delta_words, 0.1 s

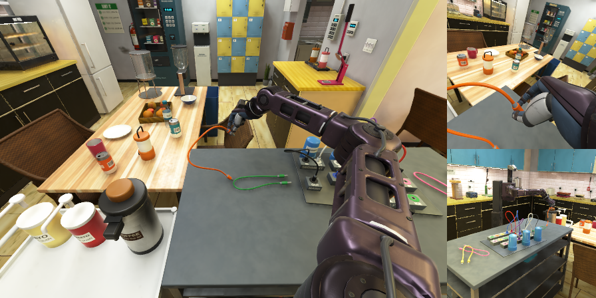R 25 358 566, -40 91 -13, -31 0 95, 2, tips 12 29 104, 13 51 106, 6 37 52, -8 36 47, -18 35 43. Base. Head -37 38. Camera 594, 0 62 79, 100 0 0

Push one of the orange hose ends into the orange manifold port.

R left 1 up 20 near 3 tipnear 3 tipleft 10 close 2t502513495i502487495m500500500r500499500l500500500 E499500
